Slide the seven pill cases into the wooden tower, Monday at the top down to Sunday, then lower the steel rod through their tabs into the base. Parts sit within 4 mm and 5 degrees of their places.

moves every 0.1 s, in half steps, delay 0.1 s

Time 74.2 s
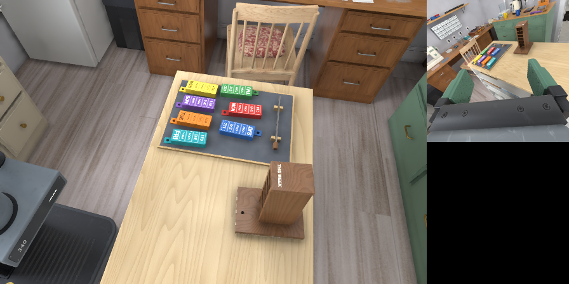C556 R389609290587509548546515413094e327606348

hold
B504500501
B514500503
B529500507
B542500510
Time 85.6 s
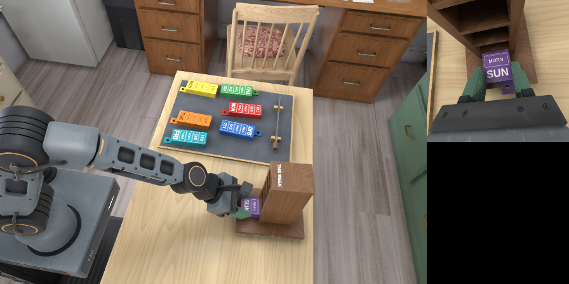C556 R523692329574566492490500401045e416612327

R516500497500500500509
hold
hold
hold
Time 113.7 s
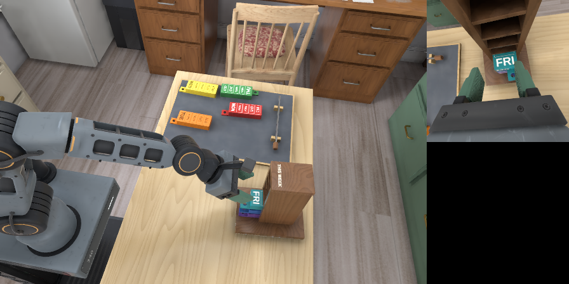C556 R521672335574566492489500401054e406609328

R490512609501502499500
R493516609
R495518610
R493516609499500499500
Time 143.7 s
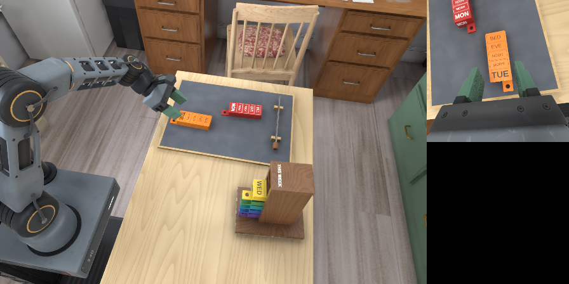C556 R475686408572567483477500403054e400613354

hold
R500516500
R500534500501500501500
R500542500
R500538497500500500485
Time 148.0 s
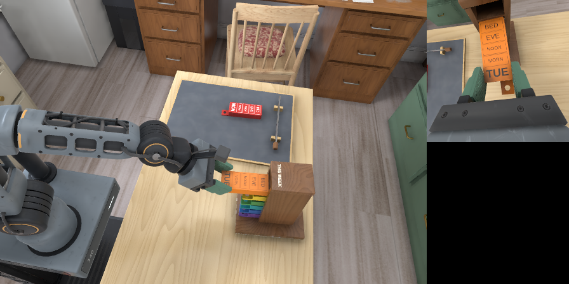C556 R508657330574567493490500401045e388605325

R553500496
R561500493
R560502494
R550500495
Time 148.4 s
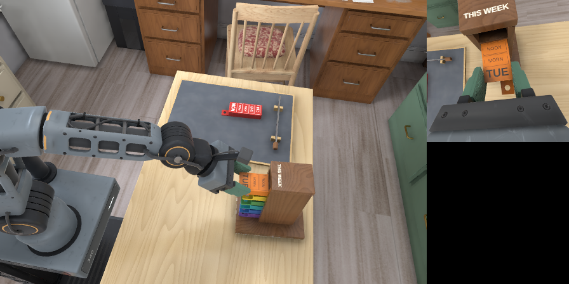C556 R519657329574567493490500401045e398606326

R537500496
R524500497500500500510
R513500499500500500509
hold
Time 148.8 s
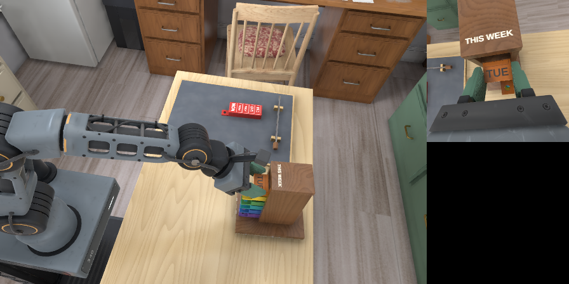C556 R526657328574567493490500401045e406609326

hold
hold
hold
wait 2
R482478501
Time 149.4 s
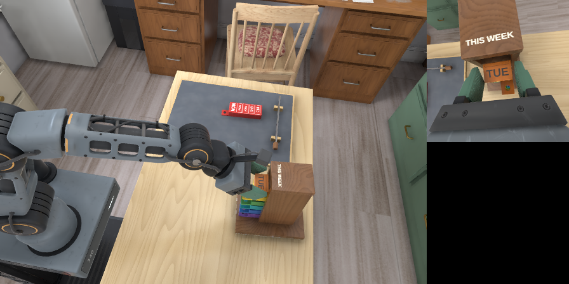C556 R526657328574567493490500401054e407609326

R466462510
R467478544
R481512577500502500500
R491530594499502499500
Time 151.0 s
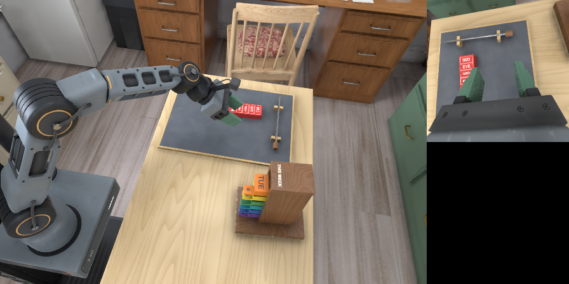C556 R518675396576564489486500401054e417618352

R494544589500500497500
R496538573
R497526551
R499512525
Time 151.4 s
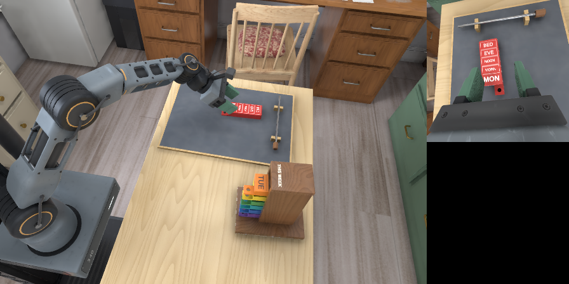C556 R518684414577563489486500401054e422628364

R500504508500500500500
hold
hold
R500516500
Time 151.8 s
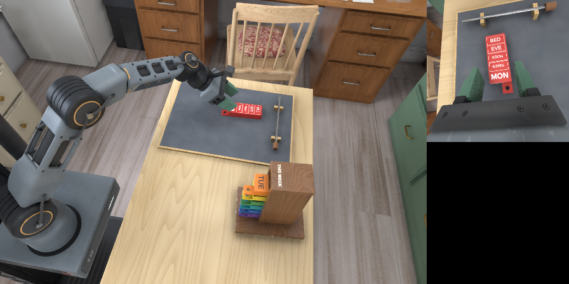C556 R518686418577563489486500401054e422630366

R500534500
R500542500
R500536500501502501485
R500526500
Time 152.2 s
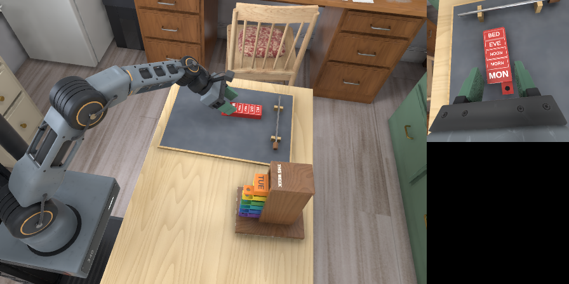C556 R518692418577563489486500401054e423632367

R500514500500500500500
hold
R500500500
hold
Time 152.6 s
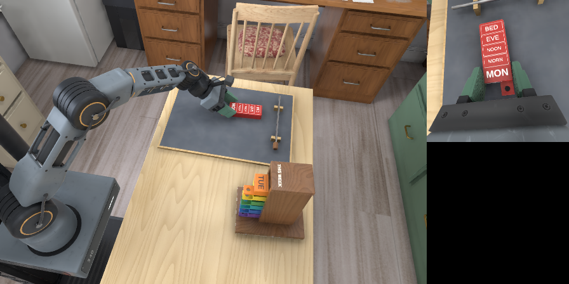C556 R517695418576564489485500401046e424633368

hold
R500500500500500500493
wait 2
R500472497500500500504
R499446490
R493436460
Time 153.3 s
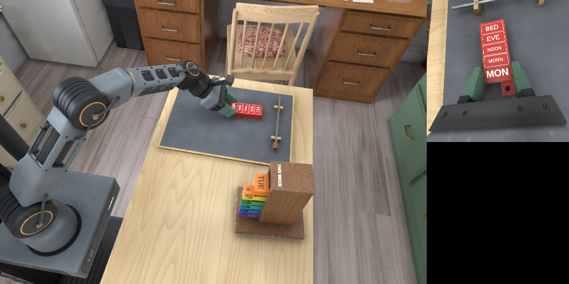C556 R518694418576564489485500401045e424632367

R489446426
R486446407500498500500
R483444407
R483442410
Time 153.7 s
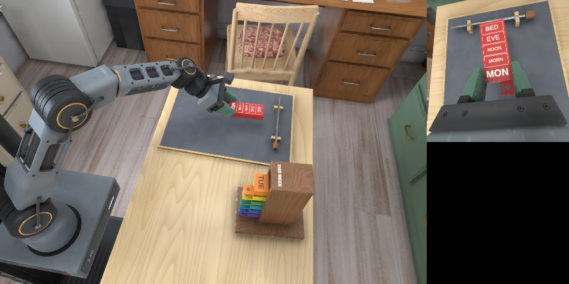C556 R515681404577563489486500401045e418621357

R483440413500500500500
R482438414
R480434415
R481432417
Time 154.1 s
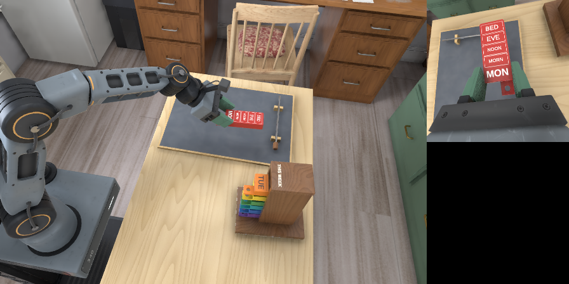C556 R511667384577563490487501401045e405610341

R481432417497498500500
R482436414
R483442410
R486454404500500500500
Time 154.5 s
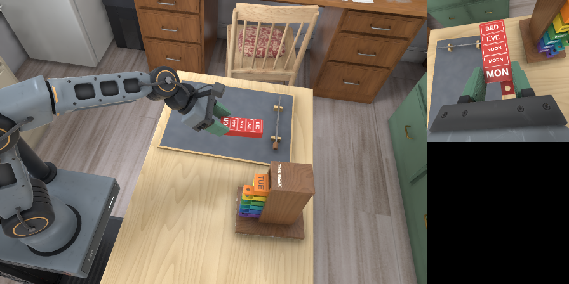C556 R507654368577563491488500401045e396606333

R489466399
R494480395500498500500
R498496397
R502508407
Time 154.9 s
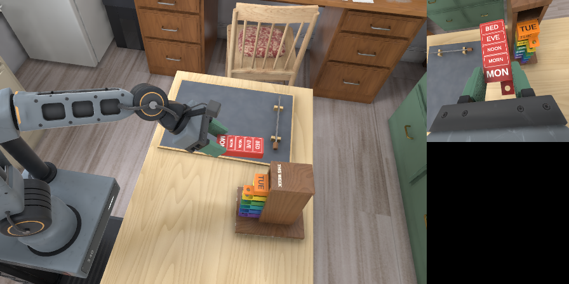C556 R504647347577563492489500401045e386605326

R502514425
R502512455
R502506482
R500502497
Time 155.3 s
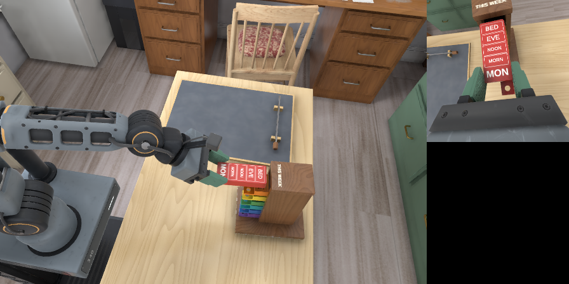C556 R504649331577563492490500401045e383605325

hold
hold
hold
R504500499
R507502499
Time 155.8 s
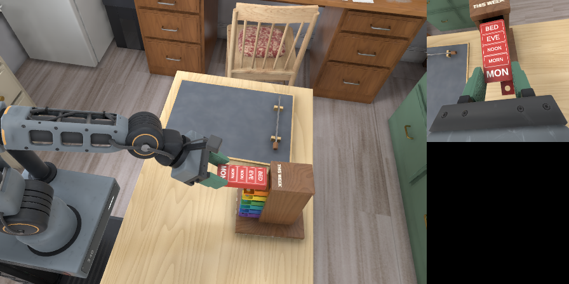C556 R504650331577563492489500401045e384605325

R514502498
R520502498
R533500497
R541500498
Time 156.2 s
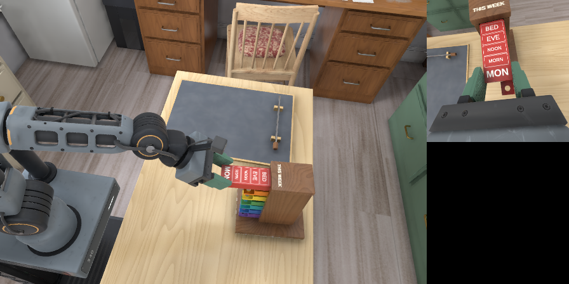C556 R507650330577563492489500401045e386605325

R553500496
R558500493
R556500493
R547500495
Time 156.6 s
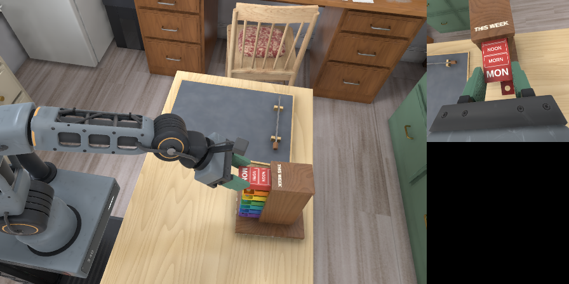C556 R518650329577564492490500401045e397606326

R534500496
R523500498500500500510
R511500501500500500509
hold
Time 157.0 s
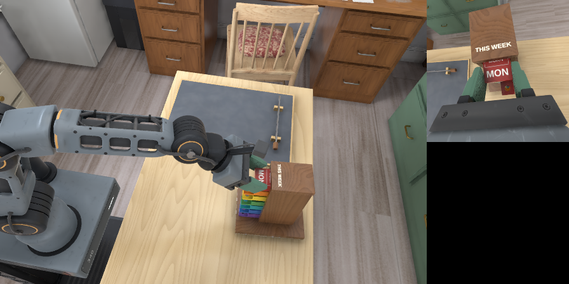C556 R526650328577564492489500401045e404608326

R500500500
hold
hold
hold
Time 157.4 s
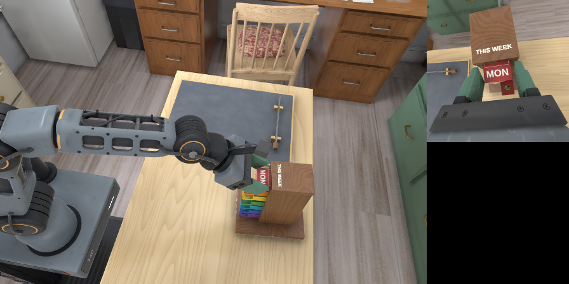C556 R526650328577564492489500401054e405608326

hold
R483478502
R466460507501502501470
R466468522505510509500
R483492537508520517500
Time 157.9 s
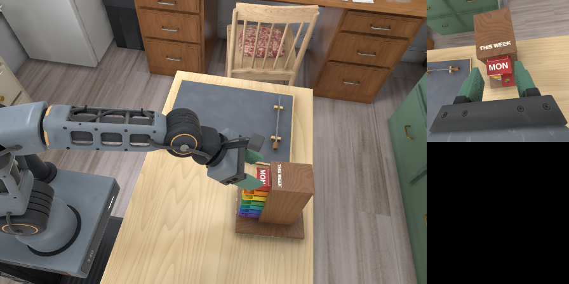C556 R522645330576564491488501401054e401607326

R493508546509528522500
R496514547510528520500
R499518547513528520500
R501520545514528522500
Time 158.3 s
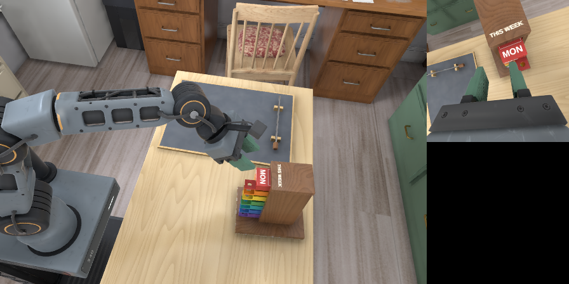C556 R520646339563576483469505405034e405608329

R502522544514526522500
R504524543515526519500
R505524541516526518500
R508526541519526518500
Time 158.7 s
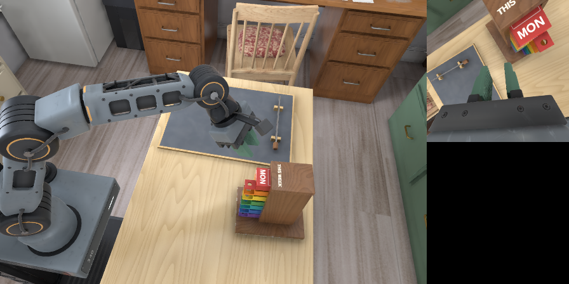C556 R521651349547586481450509414024e415613334

R509528540520526517500
R509528540522526515500
R509528537521526514500
R512530537522526512500
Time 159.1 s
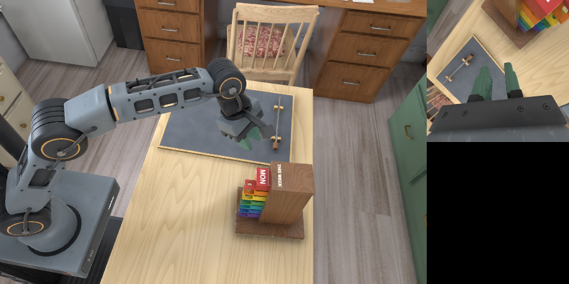C556 R523656357533593487433514427024e425619338

R514534536522526512500
R515534535524526511500
R520534534525526510500
R521534532526526508500
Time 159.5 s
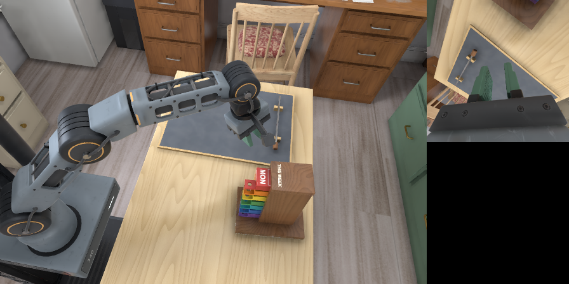C556 R526664365523597497418518445024e434627341

R523534531527526506500
R523532531525526504500
R524532530527524503500
R528532528527524503500
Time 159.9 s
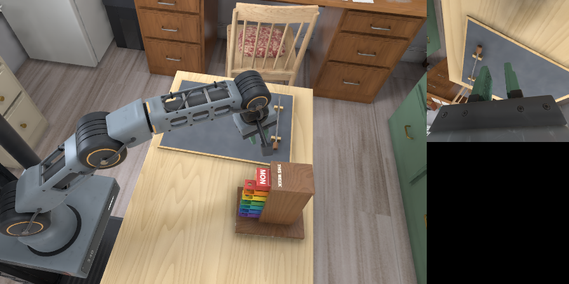C556 R531671372520597512409523466024e440634342

R531530526527524500500
R533530524528524499500
R533528521529526496500
R537528520527526494500
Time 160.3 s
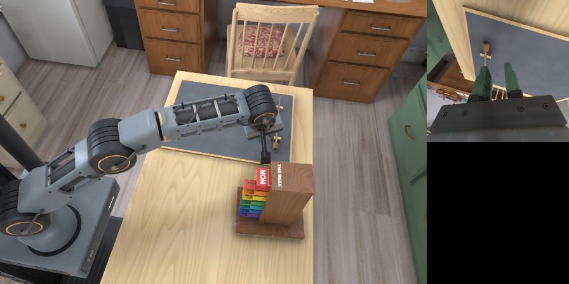C556 R537677377523593528405528488024e444639342

R539528519526524493500
R539528516526522493500
R536524513523520493500
R532518509517518492500
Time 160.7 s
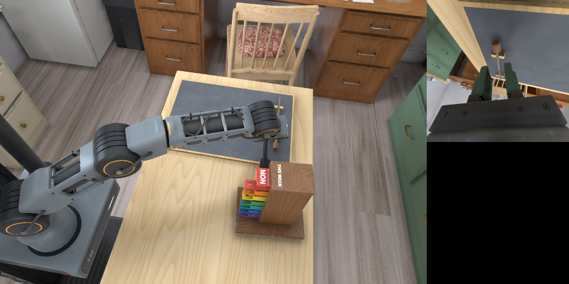C556 R546683381534586539406532511024e447642341

R520510504510512493500
R507504502
R503500500501500499500
hold
